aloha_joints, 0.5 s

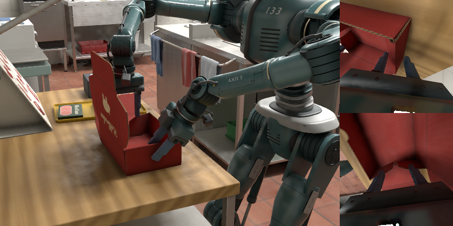R joints 100 29 -114 89 100 -71 151, 499 -132 84, 0 0 -100, 100 -7 0, 66. L joints 92 42 -114 110 53 -38 79, 504 89 60, 47 -39 -79, 24 92 -31, 44. Torso joints 426. Base. Camera 930 996 523, -43 -84 -34, -89 46 0
[1.603, 0.730, -1.997, 1.927, 0.931, -0.667, 1.385, 0.40, 1.751, 0.501, -1.987, 1.559, 1.741, -1.244, 2.635, 0.60, 0.426, 0.000, 0.000, 0.000]

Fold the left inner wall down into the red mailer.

[1.551, 0.538, -2.005, 1.927, 0.713, -1.111, 1.666, 0.32, 1.739, 0.496, -1.994, 1.553, 1.735, -1.236, 2.635, 0.60, 0.427, 0.000, 0.000, 0.000]
